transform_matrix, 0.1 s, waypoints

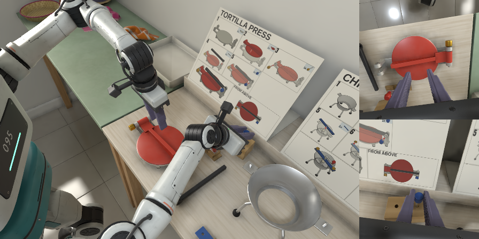R 749 86 99, 74 36 -57, 44 -90 0, 21. L 472 162 138, 14 7 -99, -44 90 0, 41. Base. Camera 432 -379 742, 13 66 -74, 98 -20 0
right matrix: 0.513 0.442 0.736 0.749 0.252 -0.897 0.364 0.086 0.821 -0.001 -0.571 0.099; gripper: 0.021
left matrix: -0.888 -0.439 0.139 0.472 -0.433 0.899 0.069 0.162 -0.156 0.001 -0.988 0.138; gripper: 0.041
base: 0.000 0.000 0.000

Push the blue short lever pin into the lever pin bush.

right matrix: 0.518 0.442 0.732 0.747 0.254 -0.897 0.361 0.085 0.817 -0.001 -0.577 0.120; gripper: 0.000
left matrix: -0.886 -0.442 0.140 0.472 -0.437 0.897 0.066 0.163 -0.155 -0.003 -0.988 0.138
